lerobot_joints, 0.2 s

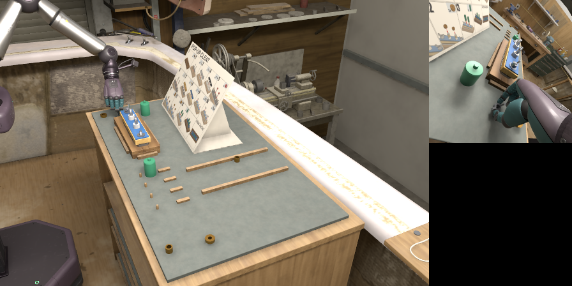R joints -32 51 -34 90 -13 55 113, 549 -42 27, 0 -1 -100, -14 -99 1, 6, tips 15 32 125, 15 63 125, 7 43 75, -10 40 66, -21 39 59. Torso joints 706. Base. Camera 275 -1570 792, 36 78 -52, 91 -42 0
{"j1.pos": -31.6, "j2.pos": 51.0, "j3.pos": -33.8, "j4.pos": 90.2, "j5.pos": -12.6, "j6.pos": 54.9, "j7.pos": 112.7, "grip.pos": 6, "thumb_x.pos": 14.8, "thumb_y.pos": 32.2, "thumb_z.pos": 124.7, "index_x.pos": 15.1, "index_y.pos": 63.2, "index_z.pos": 125.4, "middle_x.pos": 6.6, "middle_y.pos": 43.3, "middle_z.pos": 74.7, "ring_x.pos": -10.0, "ring_y.pos": 40.0, "ring_z.pos": 66.5, "little_x.pos": -21.1, "little_y.pos": 38.7, "little_z.pos": 59.2, "t1.pos": 706.2, "forward.pos": 0.0, "left.pos": 0.0, "turn_left.pos": 0.0}

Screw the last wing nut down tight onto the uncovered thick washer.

{"j1.pos": -31.6, "j2.pos": 51.0, "j3.pos": -33.8, "j4.pos": 90.2, "j5.pos": -12.6, "j6.pos": 54.9, "j7.pos": 112.7, "grip.pos": 0, "thumb_x.pos": 14.8, "thumb_y.pos": 36.2, "thumb_z.pos": 124.6, "index_x.pos": 15.0, "index_y.pos": 59.2, "index_z.pos": 125.3, "middle_x.pos": 6.6, "middle_y.pos": 43.3, "middle_z.pos": 73.7, "ring_x.pos": -10.0, "ring_y.pos": 40.0, "ring_z.pos": 65.5, "little_x.pos": -20.7, "little_y.pos": 38.8, "little_z.pos": 59.2, "t1.pos": 706.3, "forward.pos": 0.1, "left.pos": -0.2, "turn_left.pos": 0.0}
